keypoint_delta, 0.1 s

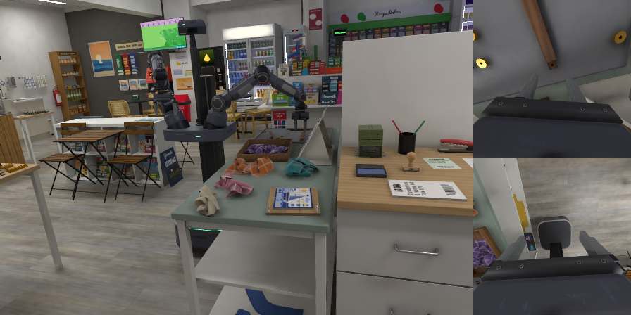R -433 270 1912, 0 100 0, -95 0 31, 110. L 399 490 2200, -1 100 0, 77 0 -64, 57. Base. Camera 576, -2 28 96, 100 8 0

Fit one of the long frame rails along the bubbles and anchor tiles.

R500500500 L515519539514500521490500481
